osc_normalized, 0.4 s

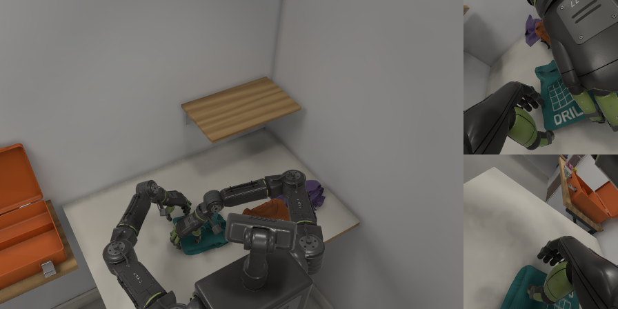R 425 -7 52, 1 0 -100, 23 97 0, 52, tips 15 13 124, 21 80 125, 4 80 125, -13 81 121, -28 83 109. L 558 -35 56, 0 -1 -100, 5 100 -1, 52, tips 15 -13 124, 21 -80 125, 4 -80 125, -13 -81 122, -28 -83 109. Base. Camera -413 401 1429, 59 -41 -70, -54 -84 5

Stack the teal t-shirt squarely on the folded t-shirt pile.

[0.002, -0.008, -0.142, 0.003, 0.011, 0.024, -0.08, 0.000, 0.000, 0.000, 0.000, 0.000, 0.000, 0.000, 0.000, 0.000, 0.000, 0.000, 0.000, 0.000, 0.000, 0.000, -0.002, 0.001, -0.143, 0.008, 0.000, -0.033, -0.09, 0.000, 0.000, 0.000, 0.000, 0.000, 0.000, 0.000, 0.000, 0.000, 0.000, 0.000, 0.000, 0.000, 0.000, 0.000, 0.000, 0.000, 0.000]
